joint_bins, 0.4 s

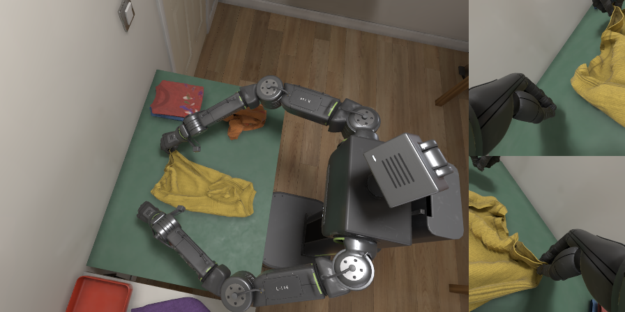R joints 77 24 -103 58 73 -25 21, 699 -117 56, 13 6 -99, 89 43 14, 0, tips 13 33 105, 18 44 106, 4 42 105, -11 38 103, -23 40 92. L joints 64 26 -74 60 59 -37 12, 696 132 57, 12 -6 -99, -90 41 -13, 0, tips 11 -36 104, 18 -42 106, 3 -42 105, -11 -42 102, -23 -44 92. Torso joints 717. Base. Camera 423 269 1155, 1 -36 -93, -98 -20 7

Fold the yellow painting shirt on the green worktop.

136 130 121 135 131 126 133 0 128 128 128 128 128 128 128 128 128 128 128 128 128 128 128 135 132 123 135 131 124 133 0 128 128 128 128 128 128 128 128 128 128 128 128 128 128 128 118 128 128 128
